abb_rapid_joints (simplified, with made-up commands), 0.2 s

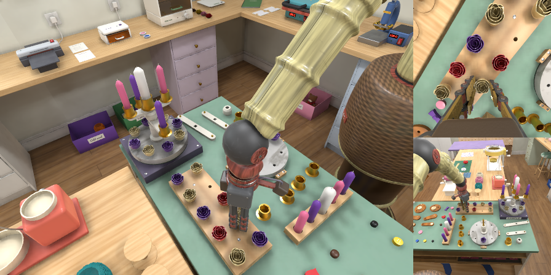R joints -47 44 24 69 0 42 47, 507 511 51, 0 0 -100, 0 -100 0, 34. Torso joints 276. Camera 468 812 639, 25 -67 -70, -96 -28 -7
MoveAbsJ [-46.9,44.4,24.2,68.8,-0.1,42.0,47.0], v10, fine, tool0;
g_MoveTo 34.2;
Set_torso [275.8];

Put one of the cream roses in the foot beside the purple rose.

MoveAbsJ [-46.9,44.0,24.1,68.9,-0.1,42.4,47.0], v30, fine, tool0;
g_MoveTo 29.1;
